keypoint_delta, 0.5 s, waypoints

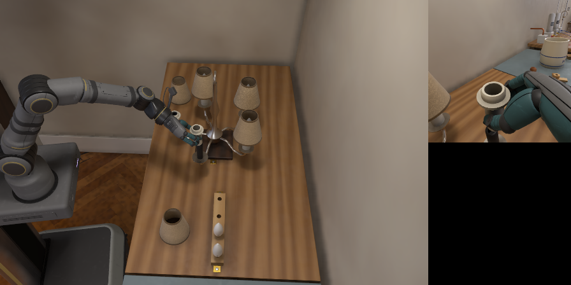R -52 938 842, 71 67 22, 30 0 -96, 23, tips 13 20 104, 18 55 105, 3 56 105. Base. Camera 1165, 0 76 65, 100 -1 0

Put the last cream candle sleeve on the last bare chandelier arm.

R508503508500503487492503515t502516496i499489497m500495498 B500500500
